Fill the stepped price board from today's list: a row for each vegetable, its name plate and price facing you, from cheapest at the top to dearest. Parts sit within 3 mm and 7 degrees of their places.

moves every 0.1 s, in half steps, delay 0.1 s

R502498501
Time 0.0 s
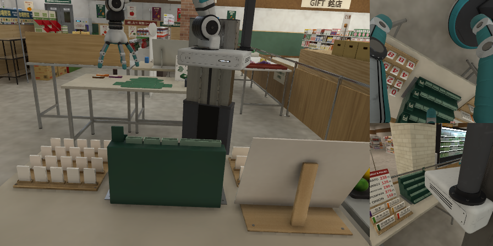C519 R426546561500600500593500464158t500410647i585472647m553573647r447573647l415472647e498420594

Ri502499499l498499499
Ri510497495l490497495
Ri519494489l481494489
Ri518494489l482494489
Ri516495489l484495489
Ri512496490l488496490
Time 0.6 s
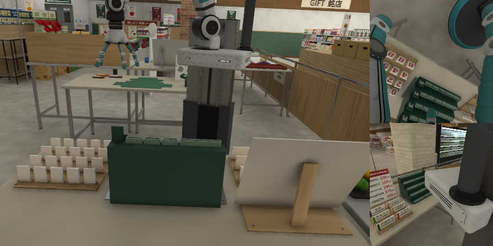C519 R426546561500600500593500464158t500410647i600467639m553573647r447573647l400467639e498420594

hold
Ri505499496l495499496
hold
R497500498500508500500t500504500i501500500m498497500r502497500l499500500
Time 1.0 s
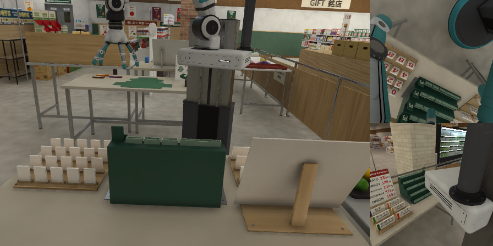C519 R426546561500600500593500464158t500410647i612464629m553573647r447573647l388464629e498420594

R495502491500522500500t500507500m496494500r504494500
R491504485500532500500t500510500m494492500r506492500
R490506484500534500500t500511500m494491500r506491500
R490506484500534500500t500509500m494491500r506491500
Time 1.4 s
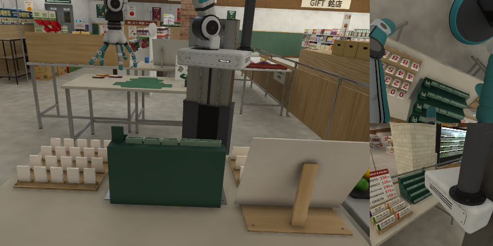C519 R424547559500600500587500451150t500417647i613464629m549567647r451567647l387464629e496421593

R491504483500536500500t500507500m494491500r506491500
R491504483499536502500t500505500m493491500r507491500
R491506485499534502500t500505500m493491500r507491500
R491506485500534500500t500506500m493491500r507491500
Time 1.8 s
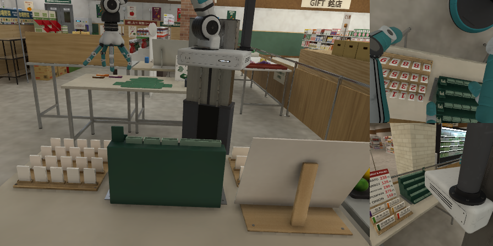C519 R422548555500600500571500430125t500427647i613464629m541556647r459556647l387464629e494423591

R490504484500534500500t500507500m493491500r507491500
R490504484500534500500t500508500m493491500r507491500
R490504484500534500500t500508500m493491500r507491500
R491504485500534500500t500509500m493490500r507490500
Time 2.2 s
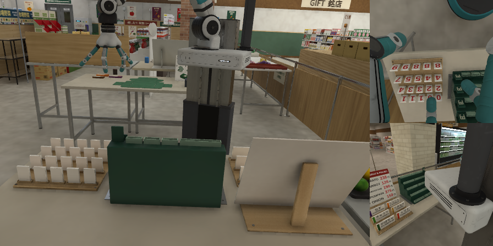C519 R419550552500600500551500414103t500435647i613464629m533546647r467546647l387464629e491425589

R491504485499534502500t500509500m493490500r507490500
R488504486499534502500t500509500m493490500r507490500
R488504486500536500500t500509500m493490500r507490500
R488504486500536500500t500510500m493490500r507490500
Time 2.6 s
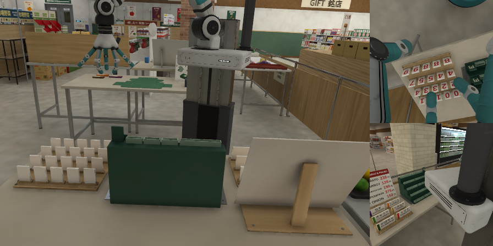C519 R417551548500600500527500404077t500446647i613464629m525535647r475535647l387464629e488426586

R488504486500534500500t500511500m493490500r507490500
R488502486499534502500t500511499m493490499r507490499
R490502487499534502500t500511499m493490499r507490499
R488502486500534500500t500511500m493490500r507490500
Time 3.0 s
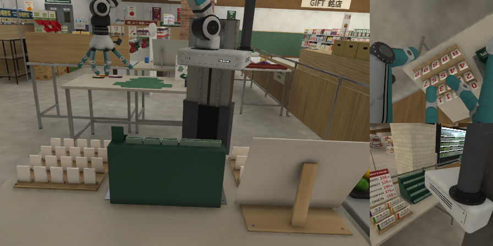C519 R414552545500600500501500400051t500459647i613464629m517524647r483524647l387464629e485428584

R488502486500534500500t500512500m497496500r503496500
R487502487500534500500t500511500m497496500r503496500
R487502487499534502500t500511500
R482504484499526502500t500511500m498498500r502498500
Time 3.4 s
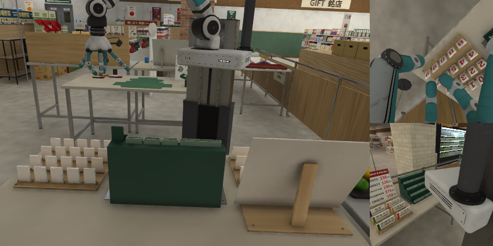C519 R411553541500600501475501403029t500472647i613464629m512516647r488516647l387464629e483431582

R477504477t500505497i499500501m495494497r505494497l501500501
R480502480t500501500i500499500m499499500r501499500l500499500
R493502492498500499500t500501500
Rt500506498i499500500m498497498r502497498l501500501
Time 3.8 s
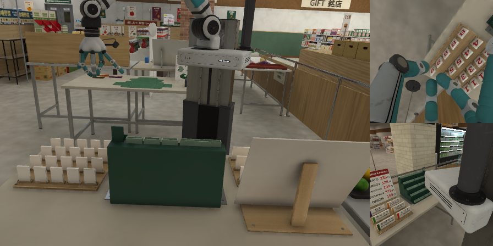C519 R407554537500600500464500407016t500481645i612464630m508512646r492512646l388464630e479434579

Rt500514493i497501503m493491494r507491494l503501503
Rt500501501i501500499m501501501r499501501l499500499
Ri504499496m503504502r497504502
Ri504499496
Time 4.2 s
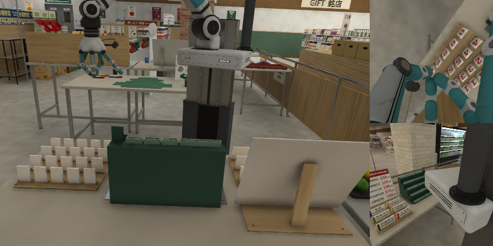C519 R407554537500600500464500407004t500490642i609464633m507508644r493508644l389464631e479434579

R503496502
Ri504499497
hold
R500498503i503499497
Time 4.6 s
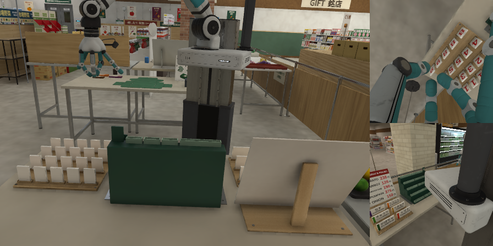C519 R407554537500600500464500407017t500483647i611464631m510514646r490514646l389464631e479434580

Ri501500499
B501499501
B505494508
B514484520
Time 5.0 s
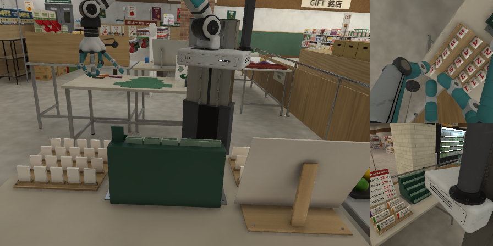C519 R407554537500600500464500407018t500483647i613463629m510514646r490514646l389464631e479434579

B523474532
B532466543
B538460551
B542456556
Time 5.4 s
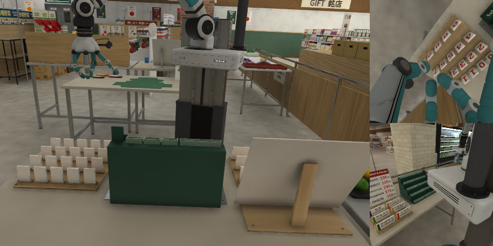C519 R403554521500600499473499404018t500483647i613463629m510514646r490514646l389464631e471434570

B542455558
B541457557
B537460551
B531466543
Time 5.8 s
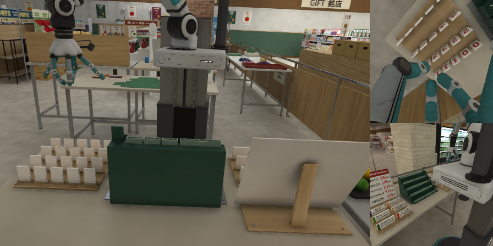C519 R397554489500600500489500401018t500483647i613463629m510514646r490514646l389464631e457434549

B523475533
B514485520
hold
hold
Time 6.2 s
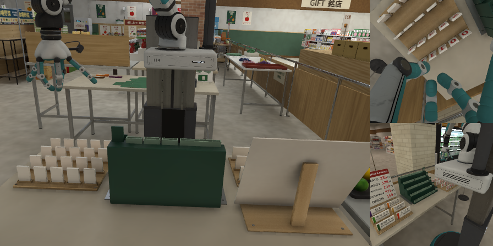C519 R397554470500600500499500400018t500483647i613463629m510514646r490514646l389464631e451434536

hold
hold
hold
hold
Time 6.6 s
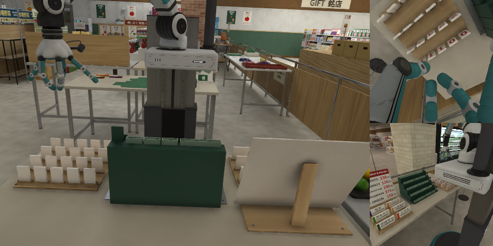C519 R398554471500600500500500400018t500483647i613463629m510514646r490514646l389464631e450434536

hold
hold
R500500503
R502508501e498510499
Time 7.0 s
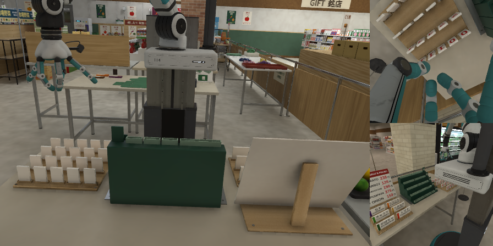C519 R397554470500600500500500400018t500483647i613463629m510514646r490514646l389464631e450434536

R502518501e500522500
R502530501e500534500
R500540503e498542499
R500552503e498546496
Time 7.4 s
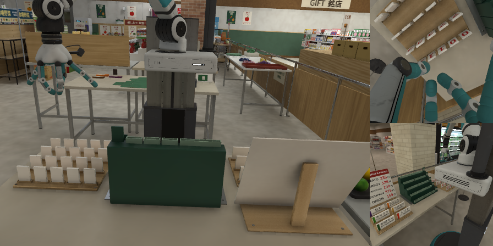C519 R397558470500600500500500400018t500483647i613463629m510514646r490514646l389464631e450438536

R502550504e498546496
R502544501e498544499
R502538501e500542500
R500538503e500542500
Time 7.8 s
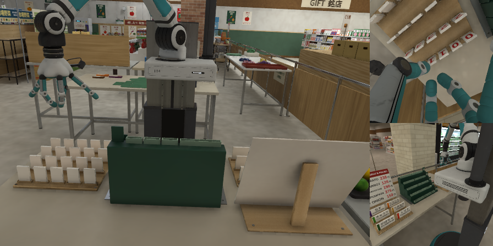C519 R397569470500600500500500400018t500483647i613463629m510514646r490514646l389464631e450448535

R500540503e500542500
R500540503e500542500
R502540501e500542500
R502538501e500542500
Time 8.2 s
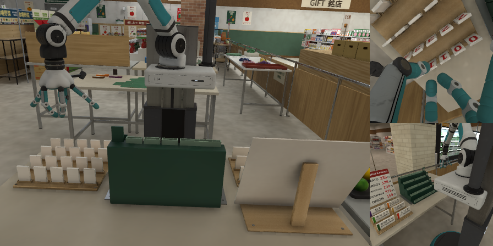C519 R397578470500600500500500400018t500483647i613463629m510514646r490514646l389464631e450457535

R502538501e500542500
R500540503e500542500
R500538503e500542500
R500536503e502540501
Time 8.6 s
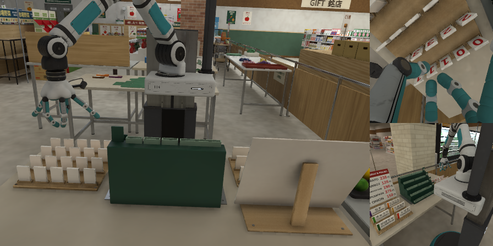C519 R397587470500600500500500400018t500483647i613463629m510514646r490514646l389464631e450466535

R502530501e503538502
R502520501e503528502
hold
hold
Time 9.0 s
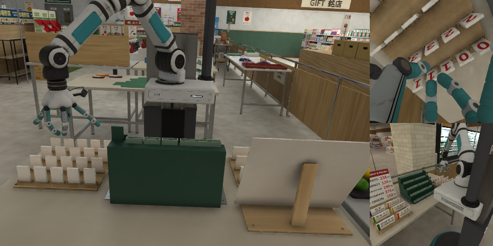C519 R397594470500600500500500400018t500483647i613463629m510514646r490514646l389464631e450474536

hold
hold
hold
R503510502
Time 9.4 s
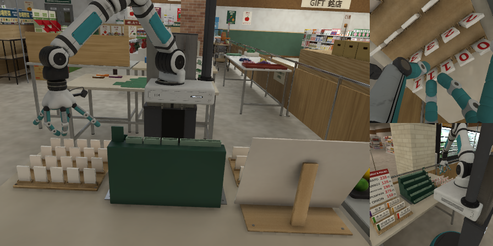C519 R397594470500600500500500400018t500483647i613463629m510514646r490514646l389464631e450474536

R504524501
R503544500
R500562500
R500576503
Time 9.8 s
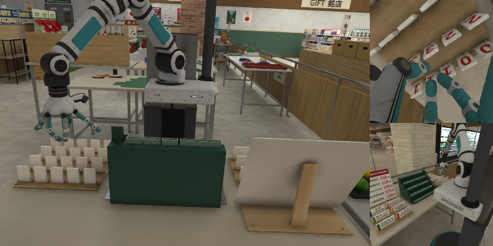C519 R398601470500600500500500400018t500483647i613463629m510514646r490514646l389464631e449476534

R500580503
R502574501
R502562501
R502546501
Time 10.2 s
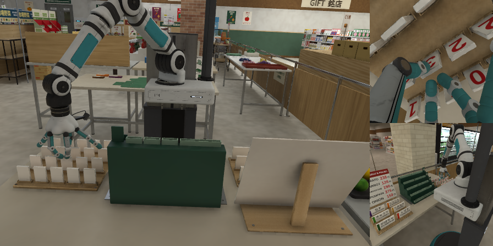C519 R398618470501600500500500400018t500483647i613463629m510514646r490514646l389464631e444484528

R500534503
R502518504
hold
R502498501
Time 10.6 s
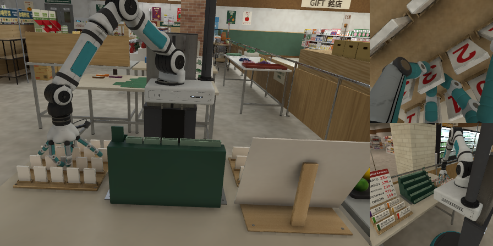C519 R398624470500600500500500400018t500483647i613463629m510514646r490514646l389464631e442488525

hold
Rt500502500m499499500r501499500
Rt500505500m497496500r503496500
Rt500505500
Rt500506500m497496500r503496500
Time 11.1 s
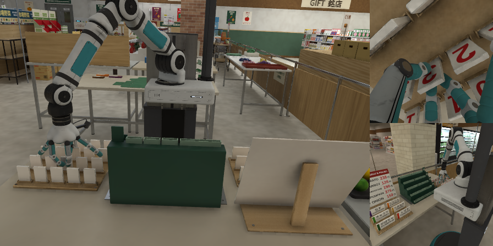C519 R398624470500600500500500400013t500486647i613463629m509512647r491512647l389464631e442488525

Rt500506500m497496500r503496500
Rt500501500m497496500r503496500
Rt500503498i499500501m498497498r502497498l499500499
Rt500507494i496501504m496495495r504495495l501500501
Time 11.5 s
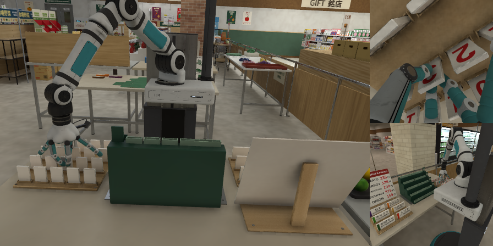C519 R398624470500600500500500400008t500488648i613463629m507510648r493510648l389464631e442488525

Rt500512493i494502505m495493494r505493494l504502504
Ri494502505l506502505
R500494503i494502505l507503506
R500476503t500510494i494502505l507502505
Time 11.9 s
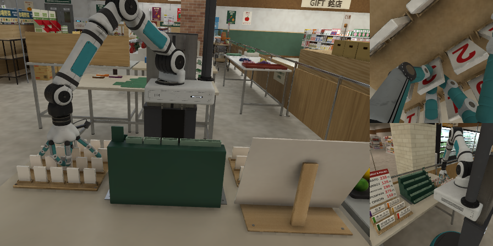C519 R398624470500600500500500400006t500490647i607465634m507509646r493509646l393465635e442488525

R502454501i494502505l506502504
R506428502i494502504
R515410504i494502504l505502503
R528406507l506502504
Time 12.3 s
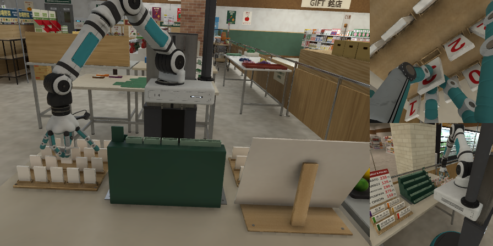C519 R398613470500600500500500400006t500490646i600467639m507509646r493509646l400468640e444483528

R544412509i494502503l506502504
R564426512
R582440516
R595460519i495502502
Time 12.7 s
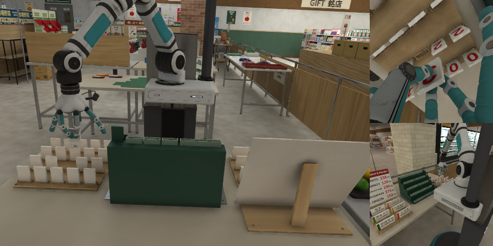C519 R409596472500600499500499400006t500490646i594470643m507509646r493509646l406470644e454471537

R602476519
R606488520
R606494520
R605500522501498498500
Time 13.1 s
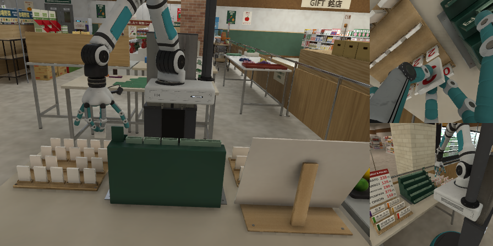C519 R431591476500600500500500400006t500490646i590471644m507509646r493509646l407470644e466463545

R605506522
R604512523
R604518523
R601522523
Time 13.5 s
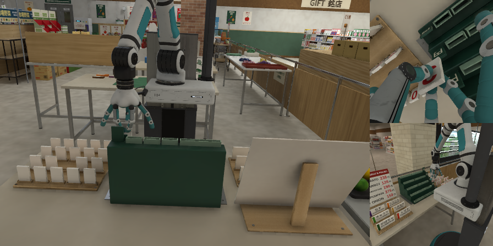C519 R454593480499600500500500400006t500490646i590471644m507509646r493509646l407470644e475460550

R601526523
R598532524
R597536523
R591542520
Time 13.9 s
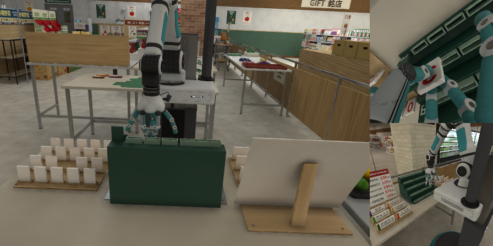C519 R476600485499600500500500400006t500490646i590471644m507509646r493509646l407470644e482459551

R582548519
R563552517
R541550512
R519544505
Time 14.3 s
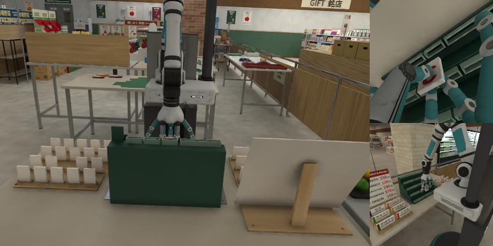C519 R492610489499600500500500400006t500490646i590471644m507509646r493509646l407470644e488461544

R506534502
R499518502
hold
hold
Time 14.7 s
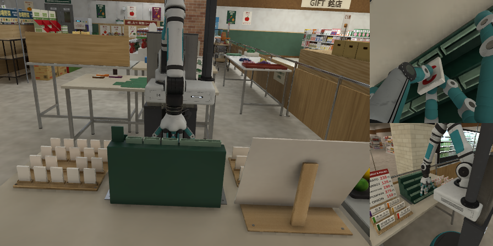C519 R494617489500600500500500400006t500490646i590471644m507509646r493509646l407470644e489465538

hold
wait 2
R496498502
hold
hold
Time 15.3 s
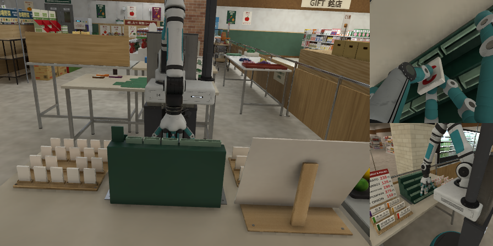C519 R494616489500600500500500400006t500490646i590471644m507509646r493509646l407470644e489465538

hold
R499506502
R499516502
R499524502
R499528502
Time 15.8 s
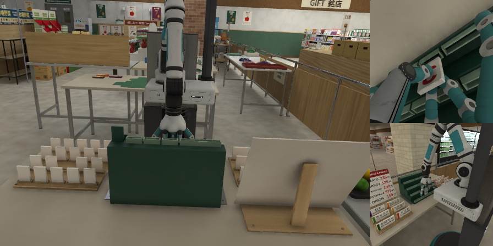C519 R494618489500600500500500400006t500490646i590471644m507509646r493509646l407470644e489465536

R498524503t500509495i499500501m496492495r504492495l499500499
R498518503
hold
R499502502l502500501
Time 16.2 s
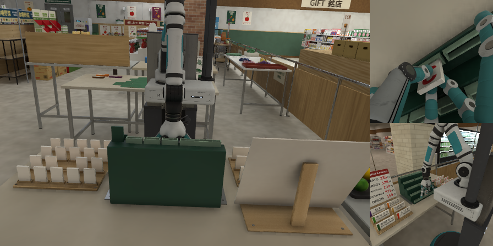C519 R494624489500600500500500400006t500490647i589471645m507509646r493509646l407470644e490468531

hold
hold
Rt500507496m497495497r503495497
Rt500502499m499498499r501498499l499500500
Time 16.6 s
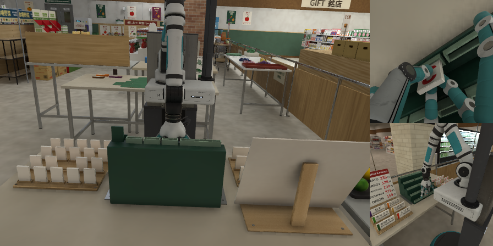C519 R494624489500600500500500400006t500490647i589471645m507509646r493509646l408470644e490469531

Rt500499500m500501500r500501500l499500499
hold
Rt500499500m501501500r499501500
hold
Rt500497500m502502500r498502500l499500500
Rt500495499m503503499r497503499
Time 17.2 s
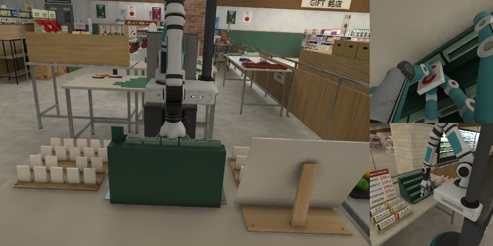C519 R494624489500600500500500400010t500488647i589471645m508511647r492511647l408470644e490469531

Rt500496500m502503500r498503500
Rt500497500i512496494m501502500r499502500l491497494
R499494502t500499500i515495491l488496492
R499476502i514495491l488496491
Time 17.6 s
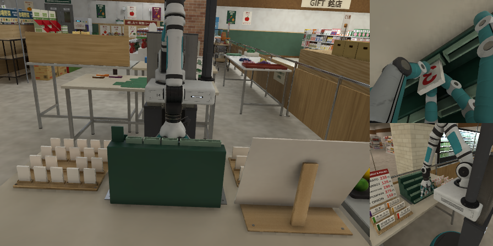C519 R494624489500600500500500400017t500483647i591470645m510513646r490513646l406470643e490469531

R496454502i509497493l488496491
R488442503i510497492l491497493
R476442501i508497493
R452448500i506498495l497499497
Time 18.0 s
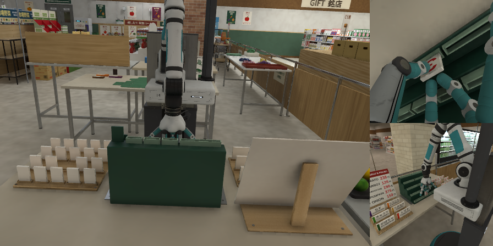C519 R493616489500600500500500400017t500483646i606465635m510514646r490513646l390464632e489464538

R426458500i503499497
R406470500
R396480500l498499498
R390490500i501500499
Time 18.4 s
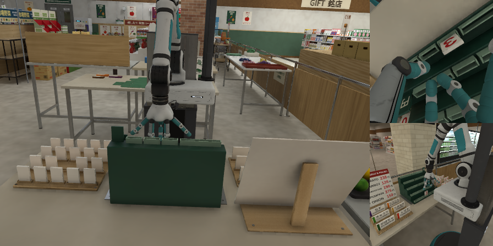C519 R479607489501600500500500400017t500483646i612464630m510514646r490514646l389464631e483460546

R389496499
R389500499l499500499
R389500499
R388502501
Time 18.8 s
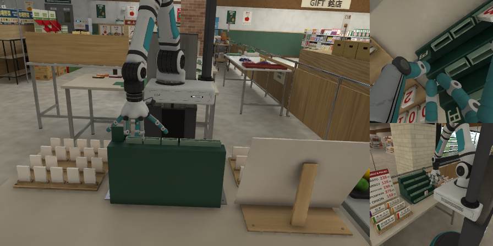C519 R455606488501600500500500400017t500483646i612464629m510514646r490514646l387463629e474461546

R389502502
R389504502l498499498
R389504502
R389504502
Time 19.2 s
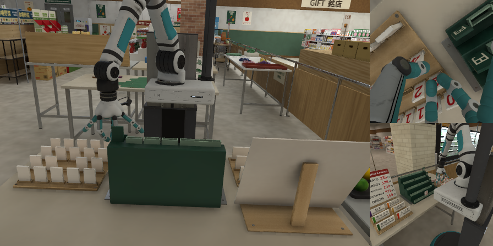C519 R432606488501600500500500400017t500483646i613464629m510514646r490514646l389464631e464465543

R391504503l499500499
R392504504
R391504506
R391506506
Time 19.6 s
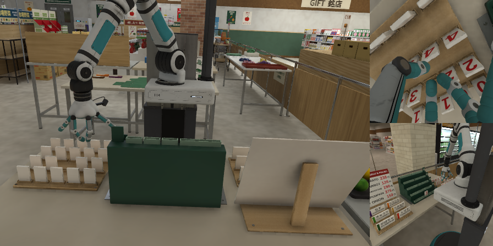C519 R408607489501600500500500400017t500483646i613464629m510514646r490514646l388464630e452470541

R392508504l498499498
R395512504
R401518506
R417524506l500500499
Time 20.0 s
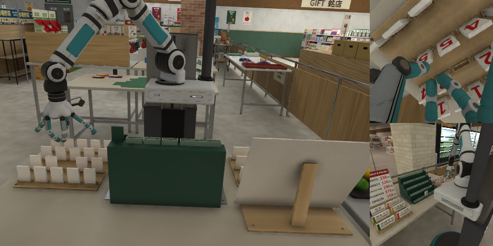C519 R385609489501600500500500400017t500483646i613464629m510514646r490514646l388464630e440478539

R436530503
R462536503
R483542502
R496542502l499500500
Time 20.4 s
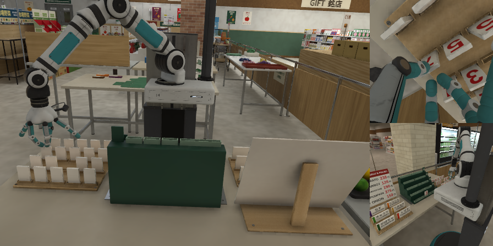C519 R370616490501600500500500400017t500483646i613464629m510514646r490514646l388464629e431487537

R502536501l500500501
R503520502l500500501
hold
hold
